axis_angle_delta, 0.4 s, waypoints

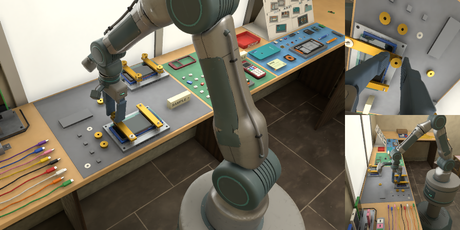R 516 -115 58, 5 -2 -100, 95 -29 6, 32. Base. Camera 22 474 760, 30 -67 -68, -88 -47 6

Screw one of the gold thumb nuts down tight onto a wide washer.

position: -0.2 1.4 0.0; rotation: 0.00 0.00 1.00 55.0
base: 0.0 0.0 0.0
